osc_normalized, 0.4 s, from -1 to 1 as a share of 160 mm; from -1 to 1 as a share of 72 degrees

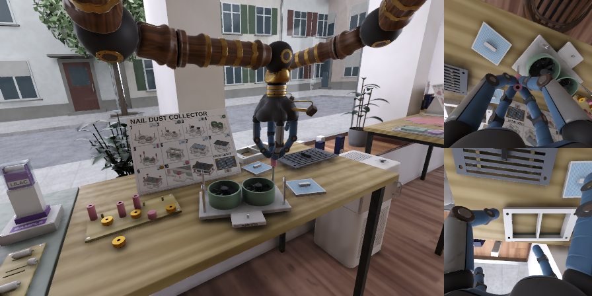R 779 -516 134, 0 0 -100, 68 73 0, 111, tips 0 -65 179, 146 0 158, 0 66 179, -146 0 158. L 479 -238 146, 2 0 -100, -86 51 -2, 13, tips 0 16 179, 17 0 178, 0 -17 179, -16 0 178. Base. Camera 8 219 378, 83 -47 -31, -51 -86 -6

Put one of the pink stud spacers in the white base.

[0.000, 0.000, 0.000, 0.000, 0.000, 0.000, -0.15, 0.000, 0.000, 0.000, 0.000, 0.000, 0.000, 0.000, 0.000, 0.000, 0.000, 0.000, 0.000, 0.004, 0.003, -0.053, 0.000, 0.000, 0.000, 1.00, 0.000, 0.000, 0.000, 0.000, 0.000, 0.000, 0.000, 0.000, 0.000, 0.000, 0.000, 0.000, 0.000, 0.000, 0.000]
